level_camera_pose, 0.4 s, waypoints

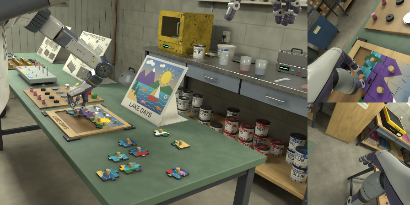R 205 9 628, 0 100 0, 97 0 26, 96, tips 15 -12 123, 21 106 124, 4 106 125, -13 107 122, -28 104 102. L -287 446 1198, 0 100 1, 100 0 7, 2, tips 15 -33 124, 16 -56 125, 7 -44 66, -10 -42 60, -22 -41 54. Camera 478, 2 31 95, 100 -7 0
R551502407500600500597500526096t500500500i500500500m500500500r500500500l500500500 L428612550500600501600500507002t500500500i500500500m500500500r500500500l500500500

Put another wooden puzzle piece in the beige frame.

L428613550500600501600500506000t501495499i501505499
